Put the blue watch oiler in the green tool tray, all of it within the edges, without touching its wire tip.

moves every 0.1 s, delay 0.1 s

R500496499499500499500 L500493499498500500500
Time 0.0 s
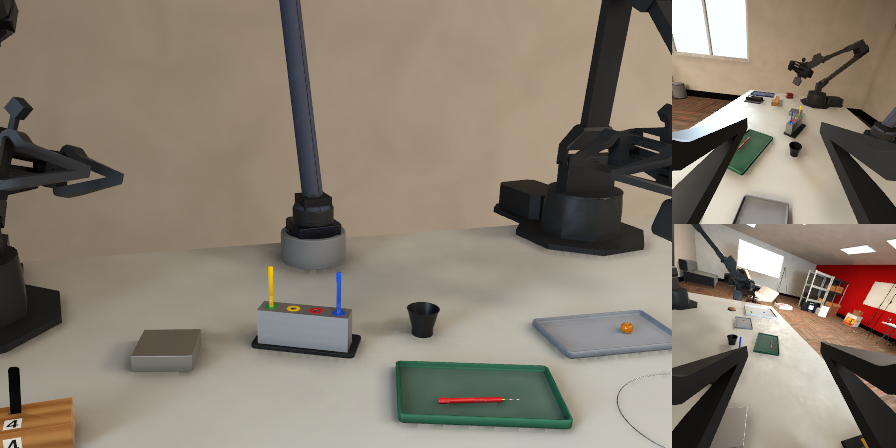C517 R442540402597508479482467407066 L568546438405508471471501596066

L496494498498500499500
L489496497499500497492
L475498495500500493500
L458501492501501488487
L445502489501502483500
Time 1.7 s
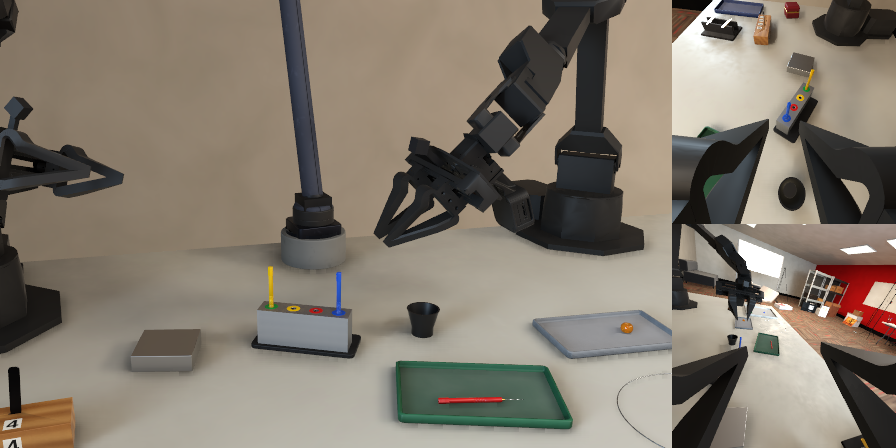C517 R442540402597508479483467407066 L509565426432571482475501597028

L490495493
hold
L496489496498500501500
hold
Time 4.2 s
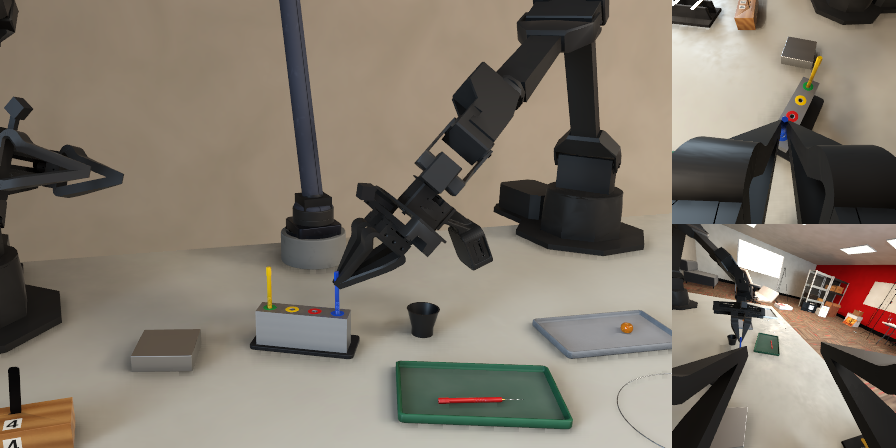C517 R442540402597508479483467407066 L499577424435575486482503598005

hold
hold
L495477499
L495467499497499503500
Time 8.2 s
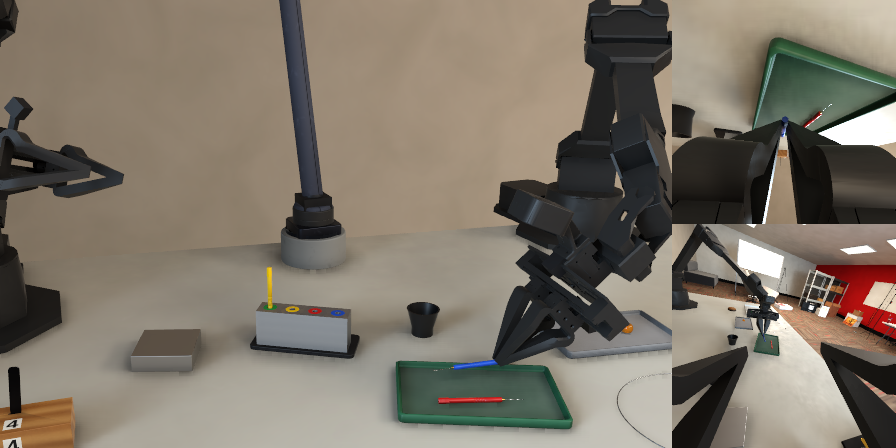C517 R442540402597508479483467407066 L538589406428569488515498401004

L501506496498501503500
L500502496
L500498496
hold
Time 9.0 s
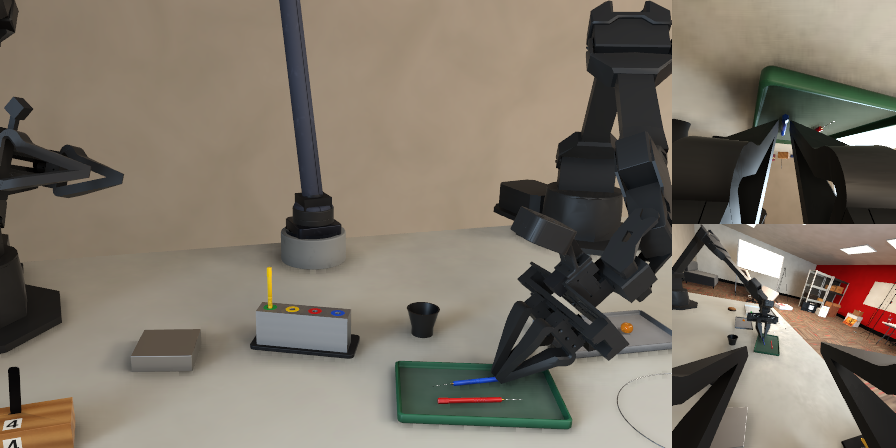C517 R442540402597508479483467407066 L538593406426567489513498401014

hold
L501492496
L500485495497499501500
L500478495
L500471496
L502460499498499501540
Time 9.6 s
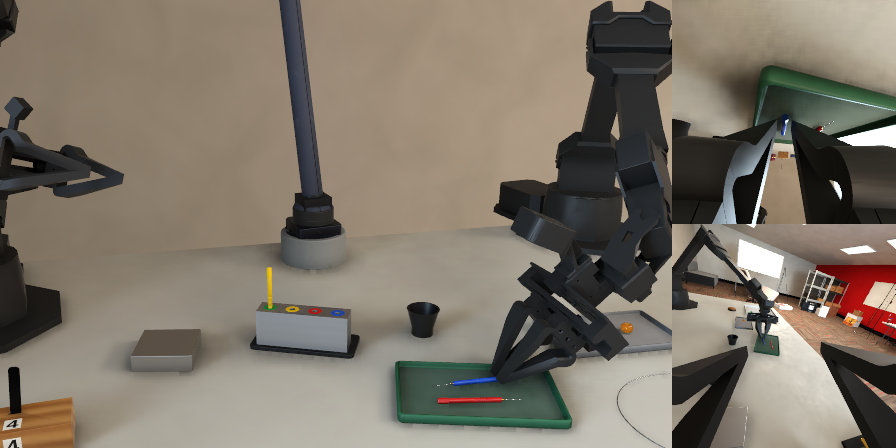C517 R442540402597508479483467407066 L538593406426567489514498401013

L505445502497500501540
L510436507496500501540
L517435512496500501539
L521441514
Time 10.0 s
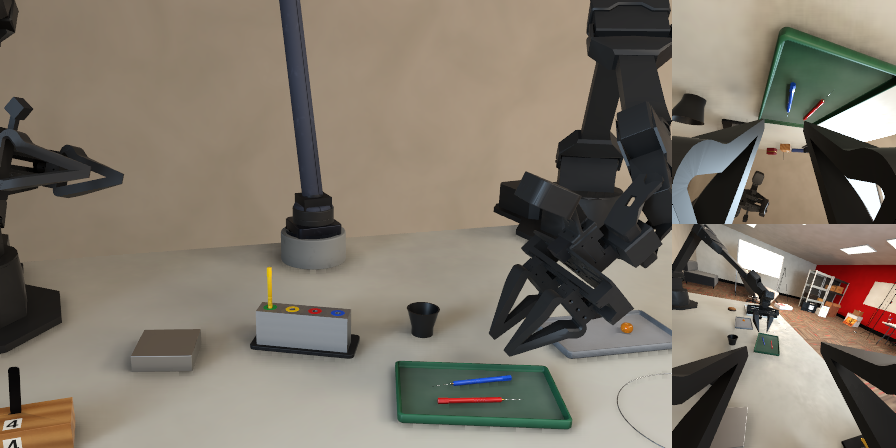C517 R442540402597508479483467407066 L539583408427567489513499401040

L520452513
L515463510
hold
L504479502
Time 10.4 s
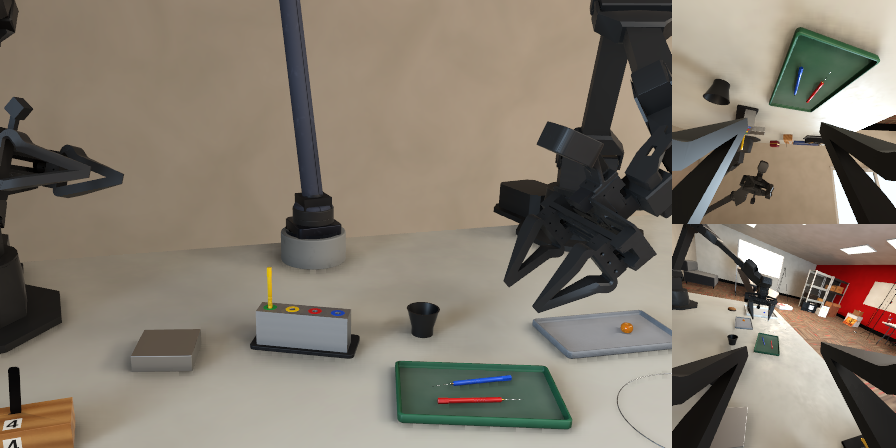C517 R442540402597508479483467407066 L544573412426567489513498401066

hold
hold
hold
hold
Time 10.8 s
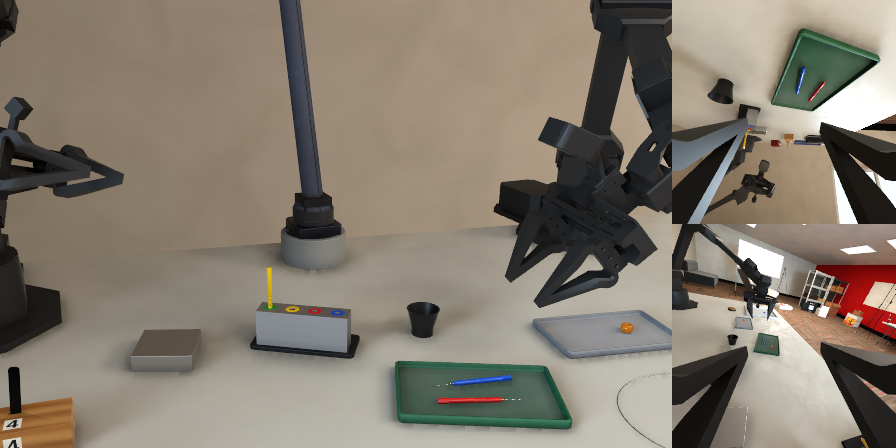C517 R442540402597508479483467407066 L544572413426567489513498401066

hold
hold
hold
hold
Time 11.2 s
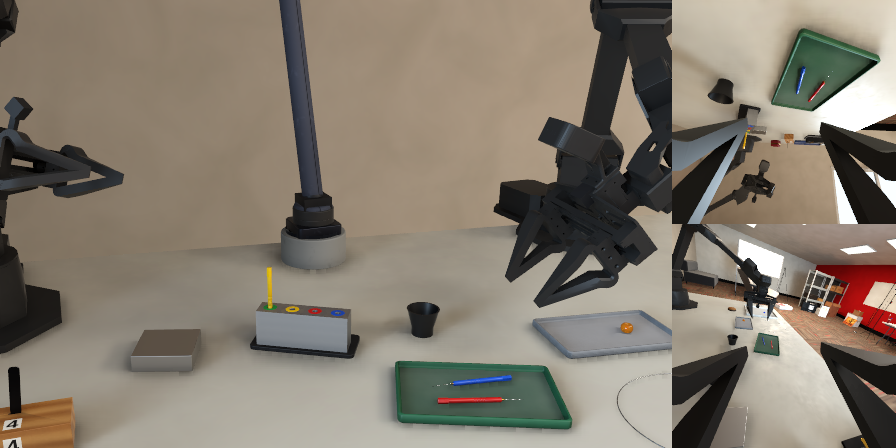C517 R442540402597508479483467407066 L544572413426567489513498401066

hold
hold
hold
hold
hold
hold
hold
hold
hold
hold
hold
hold
hold
hold
hold
hold
hold
hold
hold
hold
hold
hold
R500495498
done
